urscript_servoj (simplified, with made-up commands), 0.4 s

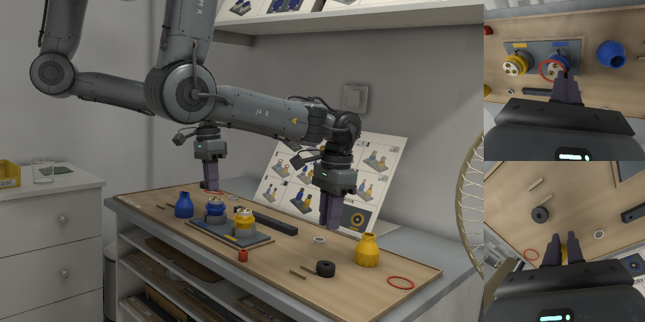R joints -13 -3 9 99 12 -85 -3, 339 -308 102, 0 0 -100, 33 94 0, 16. L joints -18 1 -32 102 10 -79 7, 274 20 114, 3 -17 -99, 24 96 -15, 5. Torso joints 705. Base. Camera -390 -792 398, 67 71 -20, 73 -68 6
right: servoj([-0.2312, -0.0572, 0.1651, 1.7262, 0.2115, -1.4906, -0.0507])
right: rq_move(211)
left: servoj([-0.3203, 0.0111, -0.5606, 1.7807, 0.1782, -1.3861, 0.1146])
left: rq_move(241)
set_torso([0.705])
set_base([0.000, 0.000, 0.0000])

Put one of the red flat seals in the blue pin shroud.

right: servoj([-0.0587, -0.0398, 0.3970, 1.5512, 0.1810, -1.4834, -0.1043])
left: servoj([-0.3201, 0.0107, -0.5593, 1.7807, 0.1774, -1.3870, 0.1140])
left: rq_move(255)
